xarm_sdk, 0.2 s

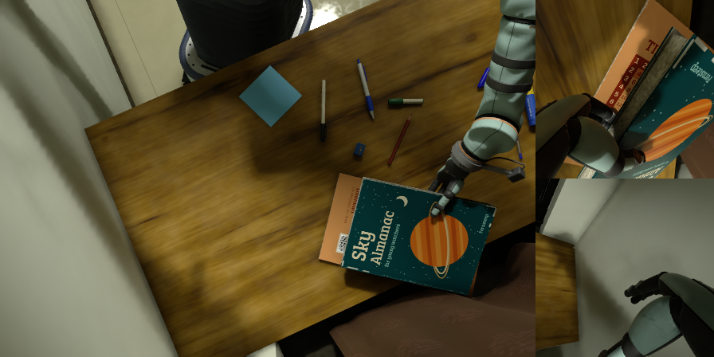R 406 -11 522, 0 0 -100, 100 0 0, 81, tips 13 -10 103, 18 89 104, 3 90 105. L 487 614 96, 98 -15 -16, 17 10 98, 14, tips 13 -25 104, 19 -51 105, 4 -52 105. Camera 650 333 1087, -11 -4 -99, -35 94 0
right.set_servo_cartesian([405.6, -11.4, 522.5, 179.9, 0.1, 90.0])
right.set_gripper_position(850)
right.move_thumb(12.6, -10.3, 103.3)
right.move_index(17.8, 89.0, 104.3)
right.move_middle(3.4, 89.6, 105.3)
left.set_servo_cartesian([487.3, 614.1, 95.5, 99.1, 7.2, 82.7])
left.set_gripper_position(149)
left.move_thumb(13.1, -24.8, 104.4)
left.move_index(18.5, -50.7, 105.2)
left.move_middle(3.6, -52.2, 104.7)

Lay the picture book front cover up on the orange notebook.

right.set_servo_cartesian([405.2, -11.8, 522.6, 179.8, 0.1, 90.0])
left.set_servo_cartesian([486.7, 614.4, 81.7, 100.9, 9.3, 82.9])
left.set_gripper_position(0)
left.move_thumb(16.5, -48.7, 94.4)
left.move_index(16.7, -32.6, 97.4)
left.move_middle(3.6, -48.2, 103.6)
